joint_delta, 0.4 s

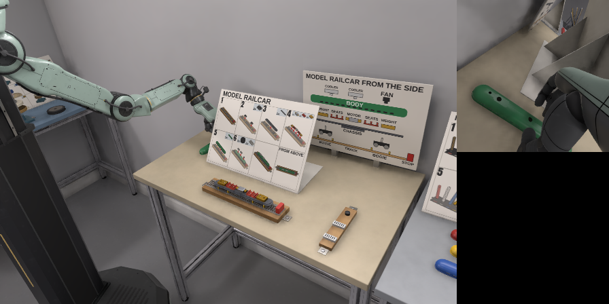R joints -68 41 50 -39 -92 91, 451 554 35, 3 -1 -100, 91 -41 3, 28, tips 22 23 129, 22 89 130, 8 53 89, -14 48 79. Torso joints 706. Base. Camera 976 -675 723, -32 80 -51, 95 30 -12

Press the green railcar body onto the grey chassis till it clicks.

R506500449499547523499t500499500i500500500m500499500r500501499 B500500500
